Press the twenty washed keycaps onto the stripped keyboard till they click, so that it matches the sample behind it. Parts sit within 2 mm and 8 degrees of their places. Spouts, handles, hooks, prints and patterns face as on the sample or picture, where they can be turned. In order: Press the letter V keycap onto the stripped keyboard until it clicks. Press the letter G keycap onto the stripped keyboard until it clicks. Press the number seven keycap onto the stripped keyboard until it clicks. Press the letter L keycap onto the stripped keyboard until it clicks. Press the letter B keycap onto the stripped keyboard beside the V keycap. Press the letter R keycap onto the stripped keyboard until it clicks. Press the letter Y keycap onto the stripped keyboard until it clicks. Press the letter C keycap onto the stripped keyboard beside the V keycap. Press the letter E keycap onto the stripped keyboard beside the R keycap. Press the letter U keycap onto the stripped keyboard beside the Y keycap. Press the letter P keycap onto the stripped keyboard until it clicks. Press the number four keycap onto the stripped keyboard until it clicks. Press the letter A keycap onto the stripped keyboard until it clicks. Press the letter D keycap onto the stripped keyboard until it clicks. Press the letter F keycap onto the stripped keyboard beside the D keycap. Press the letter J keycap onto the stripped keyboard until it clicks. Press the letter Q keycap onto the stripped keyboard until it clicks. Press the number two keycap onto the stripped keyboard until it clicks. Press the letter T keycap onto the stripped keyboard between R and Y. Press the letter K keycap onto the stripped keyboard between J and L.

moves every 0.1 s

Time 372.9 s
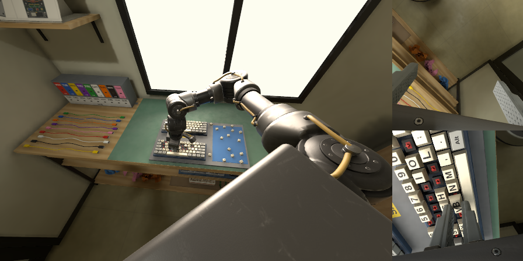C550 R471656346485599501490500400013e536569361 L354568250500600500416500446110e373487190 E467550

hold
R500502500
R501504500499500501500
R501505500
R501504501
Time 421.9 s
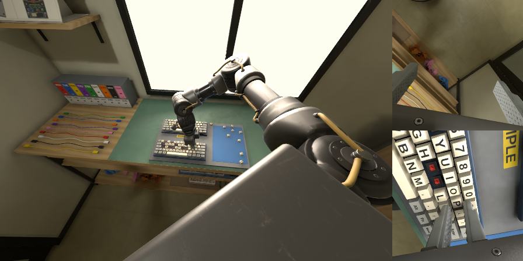C550 R496658352514599498510500599018e536557362 L354568250500600500416500446110e373487190 E467550

hold
hold
hold
R500501500
R500505500
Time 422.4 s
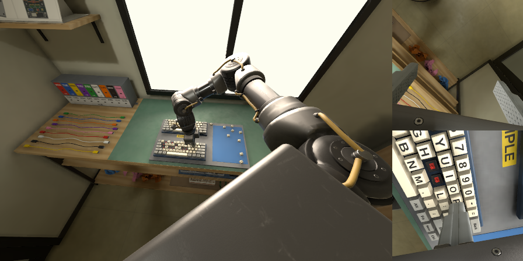C550 R497657353515599498510500599000e536556362 L354568250500600500416500446110e373487190 E467550

R500510500
R500513500
R500515500
R501515500
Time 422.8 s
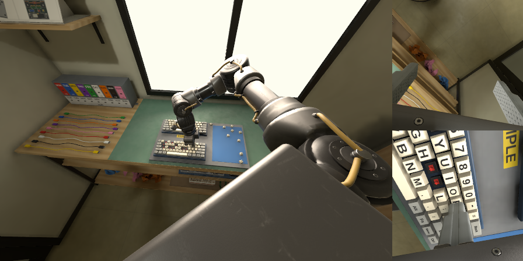C550 R496659354515599499510499599000e535558363 L354568250500600501416500446110e373487191 E467550

R501515500
hold
hold
hold
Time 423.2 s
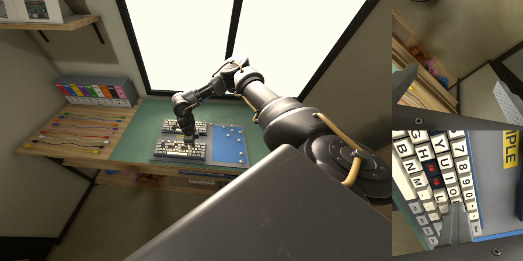C550 R496659354515599499510499599000e535558364 L354569250500600501416500446110e373487191 E467550

R501508500
R501501500499500500522
R501494501
R504488503
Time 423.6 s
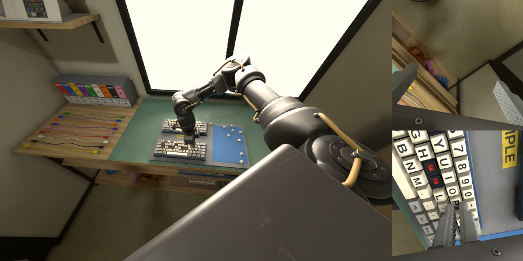C550 R497657353515599498510500599015e537556362 L354568249500600500416500446110e373487189 E467550

R513484510
R525484518
R538489528500501500500
R547493536500502500500
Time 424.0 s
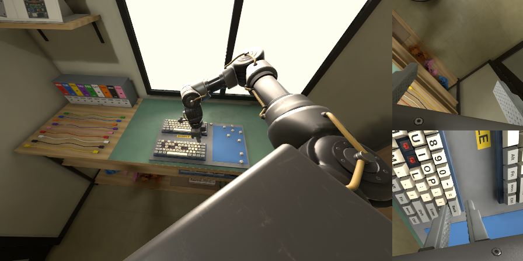C550 R507652361514599498511500599022e546552364 L354568250500600501416500446110e373487190 E467550

R552496541e547489500
R553497541500501500500e545490498
R552499540500501500500
R552501540500502499500
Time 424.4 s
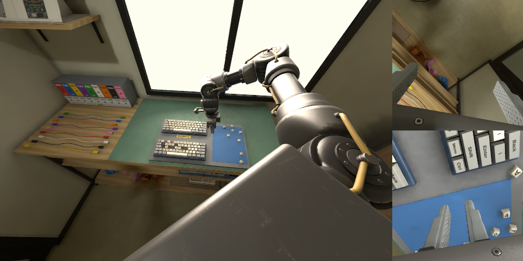C550 R528651377514599498513500599022e564549363 L354568250500600500416500446110e373487190 E467550

R552507541
R549512539501502500500
R543518533
R533520526
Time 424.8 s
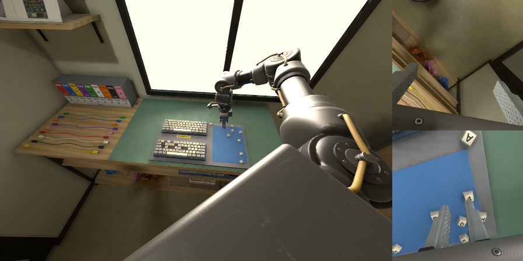C550 R546656391514599498515500599022e574552361 L354568249500600500416500446110e373487190 E467550

R519518515e503516500
R507514507e500514500
R502508501e501510500
hold
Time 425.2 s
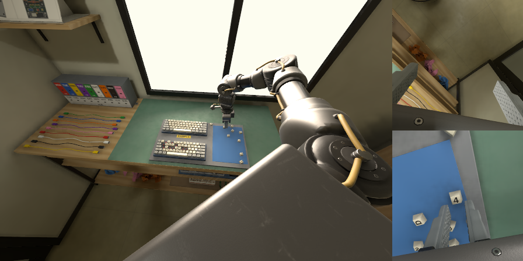C550 R550661394515599498515500599022e575557361 L354568250500600500416500446110e373487190 E467550

R500500499500500500500
hold
hold
R500505500
R500509500500499500500
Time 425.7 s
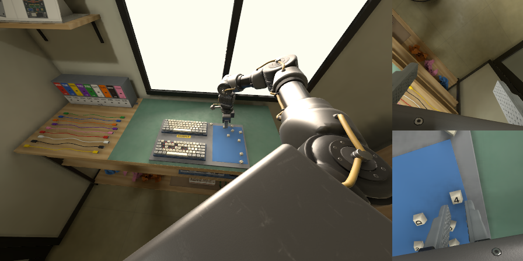C550 R550661394515599498515500599022e575557361 L354568250500600500416500446110e373487190 E467550

R500508500
R500504500500500500487
hold
R500500499500500500500
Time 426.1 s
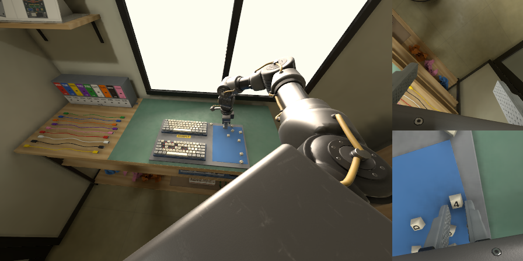C550 R550664394515599498515500599019e574558361 L354568250500600500416500446110e373487190 E467550

hold
hold
hold
R500499500
R499492500500501500490
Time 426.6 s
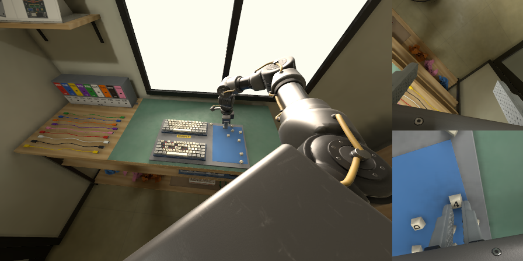C550 R550663394515599498514500599013e574558361 L354568250500600500416500446110e373487190 E467550

R496484498500503500500
R484475493500509500500
R469471487500516500500
R452474480500524500500
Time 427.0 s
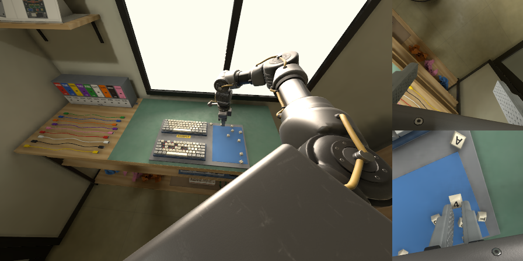C550 R544655392514599497525500597013e573554361 L354568250500600500416500446110e373487190 E467550

R440481475500530500500e466491507
R435489472499533499500e457493507 Le500499500
R433493472499534500500e454494505
R434497471499534500500e454497504
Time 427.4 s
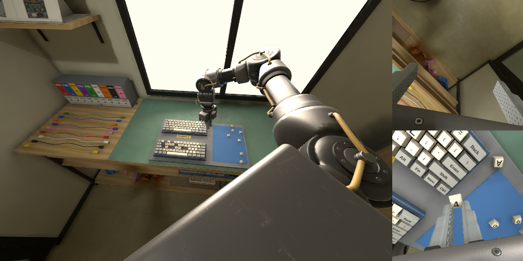C550 R517650380511599490567500574013e559552364 L354569249500600500416500446110e373487190 E467550

R434498473500534500500
R435500473500534500500
R433503472500535500500e454509496
R433505472500535500500e453507493
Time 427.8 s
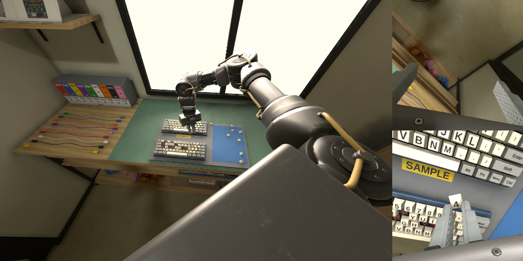C550 R493650370507599486591500541013e541554363 L354568250500600500416500446110e373487190 E467550

R434506474500533500500
R438507474500532501500
R445507477500528501500
R463508485501520500500
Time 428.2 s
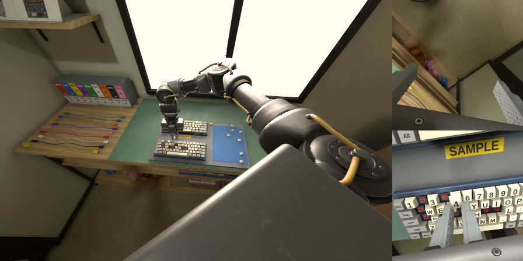C550 R467652360500599485600500497013e524559359 L354568250500600500416500446110e374487190 E467550

R479509492501511500500
R492509497
R498507500
R501504501
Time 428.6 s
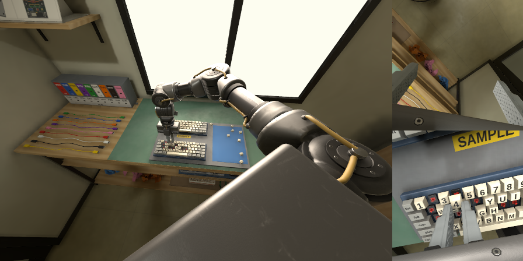C550 R464655358499599485600500490013e519562357 L354568250500600500416500446110e373487190 E467550

R501502500
hold
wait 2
R501502500
R501505500
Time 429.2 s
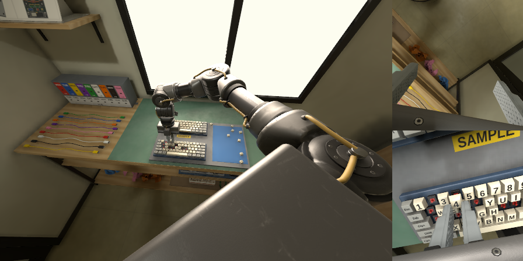C550 R464656358499599486600500491013e519562357 L354568250500600500416500446110e373487190 E467550

R501506500
R500505500
hold
R500501500500501500510
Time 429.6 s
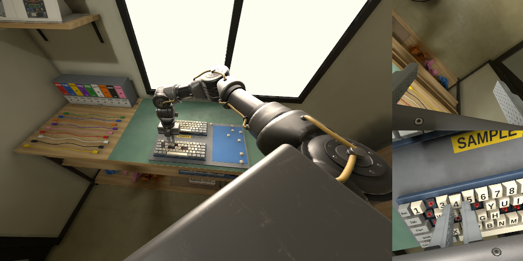C550 R464658358499599485600500491013e519564357 L354568250500600500416500446110e373487190 E467550

R500500500500501500506
hold
hold
hold
R500498500
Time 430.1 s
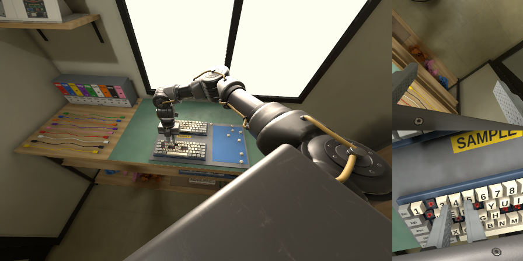C550 R464658358499599485599500490019e519564357 L354568250500600500416500446110e373487190 E467550

R499496500500499500481
hold
hold
hold
R501501500
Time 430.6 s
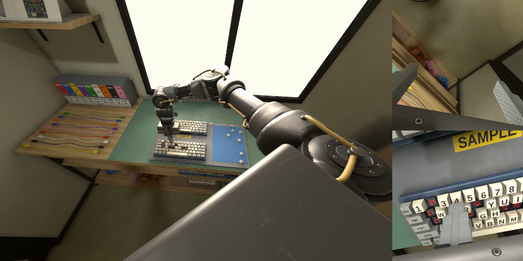C550 R464657358499599485600500491000e519563357 L354568250500600500416500446110e373487190 E467550

R501505500
R501510500
R500513500
R500515500
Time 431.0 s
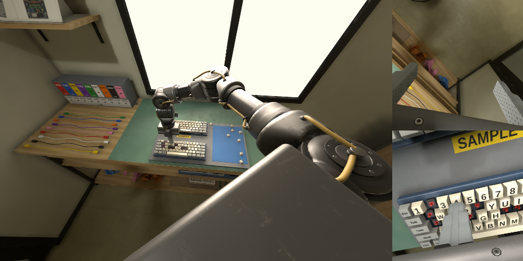C550 R464658359499599486600500490000e518564357 L354568250500600501416500446110e373487190 E467550

R500516499499500500500
hold
hold
R500508500
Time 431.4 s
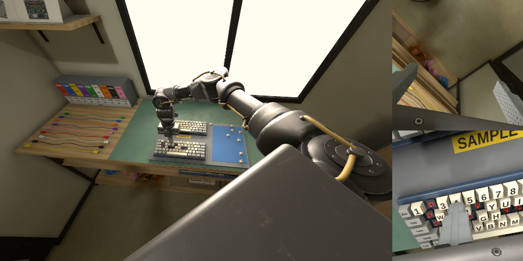C550 R463659359499599486600500490000e518565358 L354568250500600501416500446110e373487191 E467550

R500502500499500500522
R501495500
R504489502499499500500
R514483509500495500500
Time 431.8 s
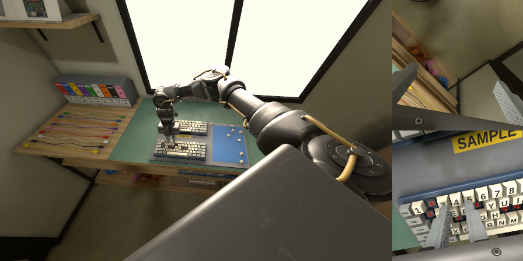C550 R464657358499599485600500490022e520563357 L354568249500600500416500446110e374487190 E467550

R527483517500491500500
R542488526500487501500
R551493533499483501500e536483511
R556496536499481500500
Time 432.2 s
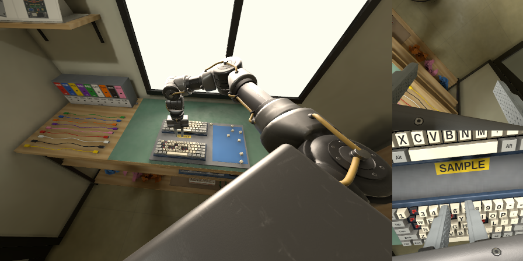C550 R476652366500599485600500504022e531557362 L354568250500600501416500446110e374487190 E467550

R557495537500481500500
R556498536500482500500
R556500537501481500500
R556503537500481499500
